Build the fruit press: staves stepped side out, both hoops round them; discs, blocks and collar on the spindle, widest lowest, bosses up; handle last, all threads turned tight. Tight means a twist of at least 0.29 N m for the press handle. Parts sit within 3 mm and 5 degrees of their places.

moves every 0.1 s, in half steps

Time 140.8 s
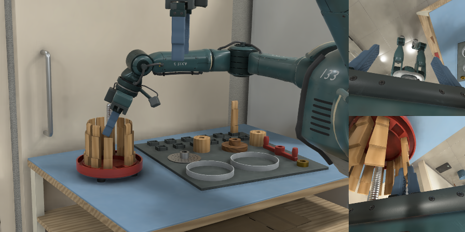C512 R454589606458591498503499400006e548540629 L502524489500600500509500600110e547481429

R500500500501500502520
hold
hold
hold
R500500500
hold
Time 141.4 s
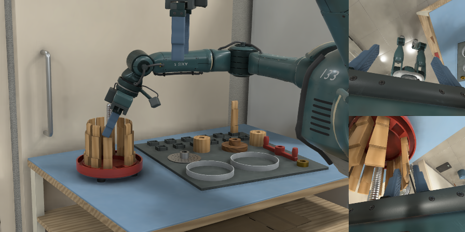C512 R454589606457590499503500400026e548540630 L502524489500600500509500600110e547481429

R505488502
R514464501
R519434501499504498540
R517408506498512497540
R516394512498520497540
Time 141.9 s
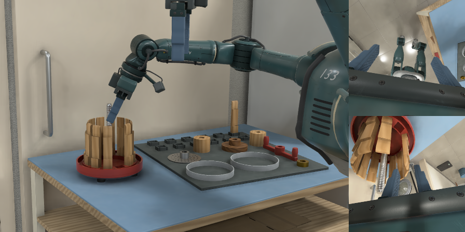C512 R457576607458591500499499400036e550535631 L502524489500600500509500600110e547481429

R517386518498526497540
R527400531495538496533
R540424546492552498500e523466508
R554454564488564500500e540480521
R567480579486574499500e552494531
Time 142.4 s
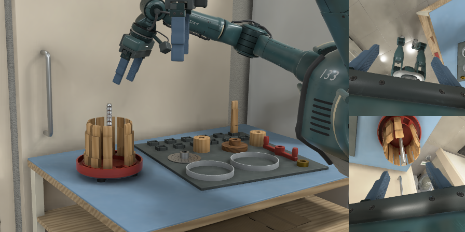C512 R466553617463592510459493409078e555526632 L502524489500600500509500600110e547481429

R575494589484580500500
R578500589484580500500
R580502588484578500500
R582500589484580500500
R580500586484580500500
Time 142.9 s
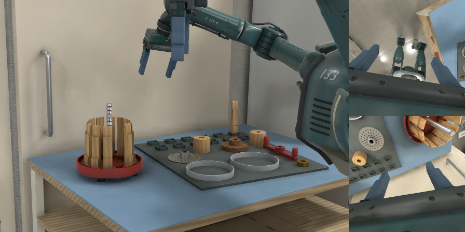C512 R488552642474595519408483464078e570529641 L502524489500600500509500600110e547481429

R581500587484580500500
R581504587484580500500
R580508586484580500500
R580516586488568502500
R580524588493550504500
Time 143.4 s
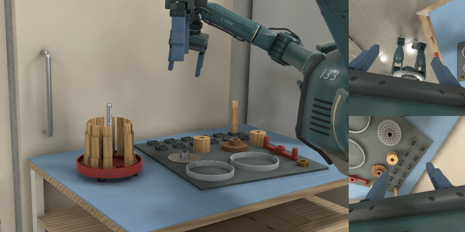C512 R510554665488598518409482537078e583533645 L502524489500600500509500600110e547481429

R580532590497536504500
R578540589498530505500
R580544588498530505500
R580544588498530505500
R578544589498532505500
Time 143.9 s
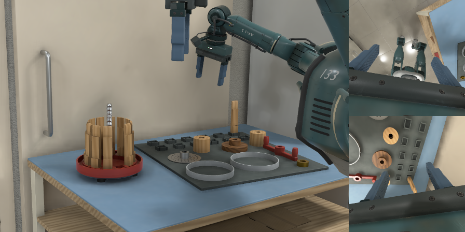C512 R531565690489598518426480564078e598540647 L502524489500600500509500600110e547481429

R578544589500532504500
R580544590500530504500
R580542588498530505500
R575540584498530505500
R566536577500526504500
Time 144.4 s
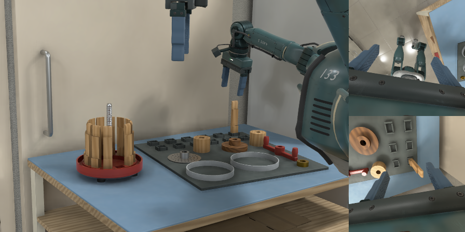C512 R553577714490598519449478583078e603542646 L502524489500600500509500600110e547481429

R549536559502520503500
R523534533501510502500
R503526514
R498512505
hold
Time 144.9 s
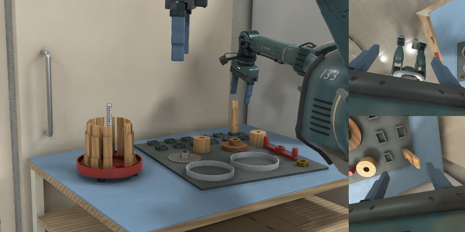C512 R559585723490597520457477587078e601542647 L502524489500600500509500600110e547481429

hold
R497520502500502500500
R496542505
R495544507501500502500
R498536508501500502460
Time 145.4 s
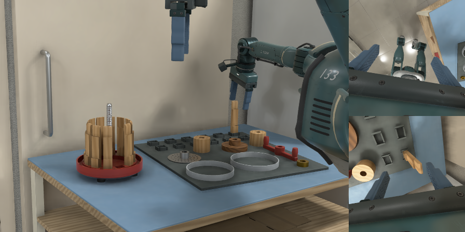C512 R559591724490597521458477588078e600542647 L502524489500600500509500600110e547481429

R498520505500500500460
R498506501500500500460
R500500500500500500460
R502500499500500500460
R500500500500500500460
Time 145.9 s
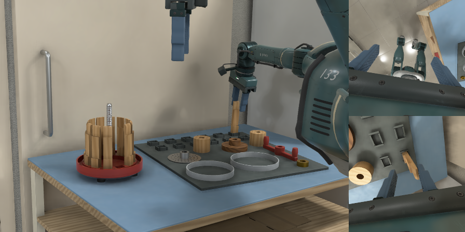C512 R559594724490597521458477588039e599543647 L502524489500600500509500600110e547481429

R500500500500500500461
hold
hold
hold
hold
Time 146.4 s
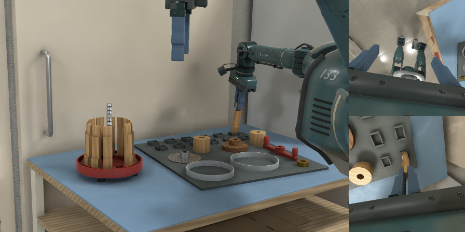C512 R558594724490597521458477588006e599543647 L502524489500600500509500600110e547481429

hold
R500496500
R501474493
R495452480
R475446452
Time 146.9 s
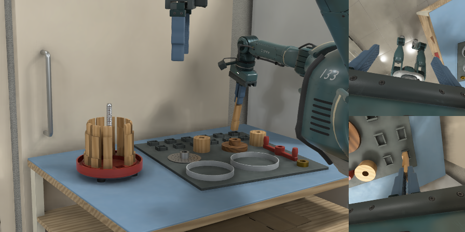C512 R558587721490597521458477588006e602542647 L502524489500600500509500600110e547481429

R451450424499498498500
R435456408
R428464401499498498500
R428480396499498498500
R427494394497498499500
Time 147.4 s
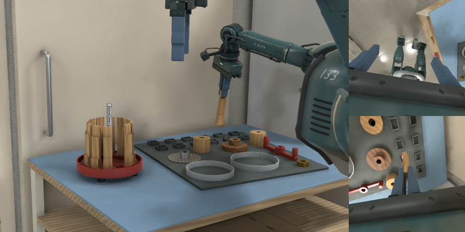C512 R540578695491597521456477587006e607543646 L502524489500600500509500600110e547481429

R427502394496498497500
R424504394
R425504395499496498500
R425504395499496498500
R428504396498498497500
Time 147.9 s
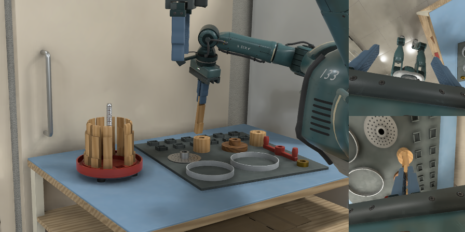C512 R520578667493598520453479586006e598542647 L502524489500600499509500600110e547481429

R428504396e435486498 Le500500500
R427504394499498498500
R427502394499496498500
R428506396
R426504397
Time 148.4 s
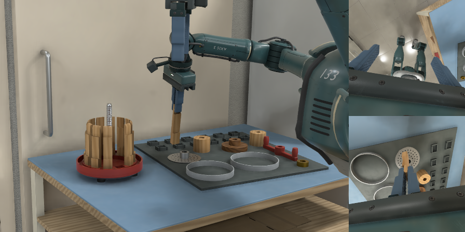C512 R500579638495598520451480585006e578538644 L502524489500600499509501600110e547481429

R428502396499498498500
R429502398499496498500e409484461
R428504396
R426502397500498500500
R421504404499498498500
